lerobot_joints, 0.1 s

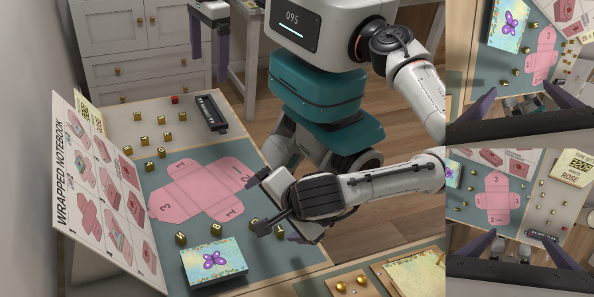R joints 115 19 -85 100 -64 98 -96, 371 -32 264, 0 0 -100, 0 -100 0, 128. L joints 61 70 -59 84 120 -95 28, 415 334 103, -17 -61 -77, 30 -78 55, 128. Torso joints 316. Base. Camera 787 789 721, -38 -69 -62, -88 48 0
{"right_j1.pos": 115.4, "right_j2.pos": 19.0, "right_j3.pos": -85.2, "right_j4.pos": 99.6, "right_j5.pos": -63.9, "right_j6.pos": 98.4, "right_j7.pos": -96.5, "right_grip.pos": 100, "left_j1.pos": 61.4, "left_j2.pos": 70.5, "left_j3.pos": -59.0, "left_j4.pos": 83.7, "left_j5.pos": 119.9, "left_j6.pos": -95.2, "left_j7.pos": 27.5, "left_grip.pos": 100, "t1.pos": 315.8, "forward.pos": 0.0, "left.pos": 0.0, "turn_left.pos": 0.0}

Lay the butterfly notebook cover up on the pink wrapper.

{"right_j1.pos": 115.3, "right_j2.pos": 19.1, "right_j3.pos": -85.2, "right_j4.pos": 99.7, "right_j5.pos": -64.0, "right_j6.pos": 98.2, "right_j7.pos": -96.5, "right_grip.pos": 100, "left_j1.pos": 70.3, "left_j2.pos": 65.4, "left_j3.pos": -67.7, "left_j4.pos": 80.8, "left_j5.pos": 115.1, "left_j6.pos": -92.8, "left_j7.pos": 23.8, "left_grip.pos": 100, "t1.pos": 316.9, "forward.pos": -0.1, "left.pos": 0.0, "turn_left.pos": 0.0}
